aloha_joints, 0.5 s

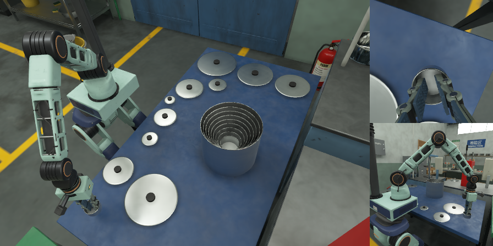R joints 52 39 -5 100 5 41 -3, 313 -427 81, 0 -1 -100, -83 -55 1, 23. Torso joints 329. Base. Camera 866 -507 971, -39 51 -77, 85 51 -9
[0.908, 0.684, -0.095, 1.741, 0.079, 0.708, -0.055, 0.16, 0.329, 0.000, 0.000, 0.000]

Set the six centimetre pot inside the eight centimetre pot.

[0.718, 0.531, -0.046, 1.844, 0.029, 0.765, -0.009, 0.16, 0.329, 0.000, 0.000, 0.000]
